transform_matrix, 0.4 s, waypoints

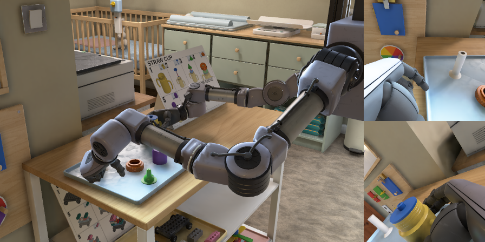R 658 181 63, -23 93 -28, 97 24 0, 53, tips 16 13 124, 24 81 125, 5 81 125, -14 80 122, -34 77 110. L 522 529 82, 5 -57 -82, -95 -28 14, 40, tips 15 -9 124, 24 -84 126, 5 -43 74, -11 -40 66, -27 -38 60. Base. Camera -207 1194 631, 54 -75 -38, -81 -59 1
right matrix: -0.066 0.971 -0.231 0.658 0.271 0.241 0.932 0.181 0.960 -0.001 -0.279 0.063; gripper: 0.053; thumb: 0.016 0.013 0.124; index: 0.024 0.081 0.125; middle: 0.005 0.081 0.125; ring: -0.014 0.080 0.122; little: -0.034 0.077 0.110
left matrix: 0.309 -0.950 0.046 0.522 -0.773 -0.279 -0.570 0.529 0.554 0.140 -0.821 0.082; gripper: 0.040; thumb: 0.015 -0.009 0.124; index: 0.024 -0.084 0.126; middle: 0.005 -0.043 0.074; ring: -0.011 -0.040 0.066; little: -0.027 -0.038 0.060
base: 0.000 0.000 0.000

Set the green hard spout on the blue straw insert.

right gripper: 0.038; thumb: 0.015 0.021 0.123; index: 0.024 0.078 0.125; middle: 0.005 0.077 0.125; ring: -0.014 0.079 0.122; little: -0.034 0.076 0.110
left matrix: 0.308 -0.950 0.046 0.509 -0.773 -0.279 -0.570 0.496 0.554 0.140 -0.820 0.085; thumb: 0.015 -0.008 0.124
